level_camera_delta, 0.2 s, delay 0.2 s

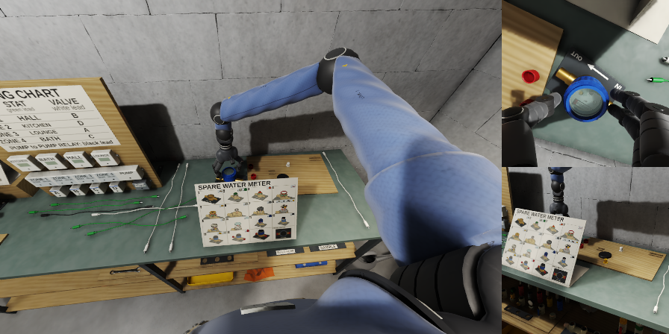R -120 733 664, 0 100 1, -92 0 -39, 84, tips 0 -54 176, 15 53 178, -15 53 178. Base. Head -16 46. Camera 832, 0 72 69, 100 0 0

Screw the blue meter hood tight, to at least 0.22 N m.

R499499500500407500501t500500500i500500500m500500500 B500500500 E501500
